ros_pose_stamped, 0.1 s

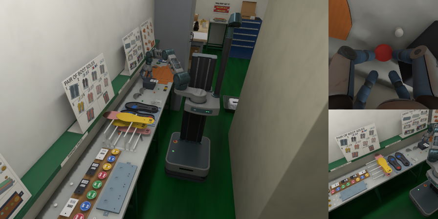R -265 -573 894, 11 -17 -98, 98 -16 14, 46, tips 0 -35 157, 37 0 158, 0 30 156, -29 0 155. Base. Camera 1645 -35 1855, -82 -13 -56, -20 98 5
pose: {position: {x: -0.2653, y: -0.5734, z: 0.8937}, orientation: {x: 0.760, y: 0.642, z: -0.010, w: 0.101}}
gripper: {position: 0.0465}
thumb: {thumb_x: 0.0000, thumb_y: -0.0355, thumb_z: 0.1574}
index: {index_x: 0.0372, index_y: 0.0000, index_z: 0.1576}
middle: {middle_x: 0.0000, middle_y: 0.0300, middle_z: 0.1557}
ring: {ring_x: -0.0290, ring_y: 0.0000, ring_z: 0.1554}
base: {forward: 0.0000, left: 0.0000, turn_left: 0.000}

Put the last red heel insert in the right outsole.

pose: {position: {x: -0.2929, y: -0.5718, z: 0.9015}, orientation: {x: 0.760, y: 0.641, z: -0.009, w: 0.102}}
gripper: {position: 0.0318}
thumb: {thumb_x: 0.0000, thumb_y: -0.0318, thumb_z: 0.1561}
index: {index_x: 0.0295, index_y: 0.0000, index_z: 0.1549}
middle: {middle_x: 0.0000, middle_y: 0.0305, middle_z: 0.1552}
ring: {ring_x: -0.0287, ring_y: 0.0000, ring_z: 0.1553}
base: {forward: -0.0001, left: 0.0000, turn_left: 0.000}
